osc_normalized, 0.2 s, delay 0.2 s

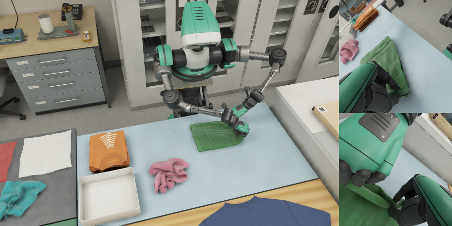R 555 155 837, 0 1 -100, 1 100 1, 0, tips 16 38 123, 16 56 124, 6 45 63, -10 43 56, -22 42 51. L 436 158 834, 0 -1 -100, -4 100 -1, 0, tips 8 -41 122, 17 -55 125, 6 -45 62, -10 -43 56, -22 -42 51. Base. Camera 1510 -416 2077, -69 12 -71, 17 98 -1

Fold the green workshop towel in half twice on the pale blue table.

[0.001, 0.007, -0.005, 0.000, 0.000, 0.000, 1.00, 0.000, 0.000, 0.000, 0.000, 0.000, 0.000, 0.000, 0.000, 0.000, 0.000, 0.000, 0.000, 0.000, 0.000, 0.000, -0.001, 0.010, -0.009, 0.000, 0.000, 0.000, 0.99, 0.000, 0.000, 0.000, 0.000, 0.000, 0.000, 0.000, 0.000, 0.000, 0.000, 0.000, 0.000, 0.000, 0.000, 0.000, 0.000, 0.000, 0.000]
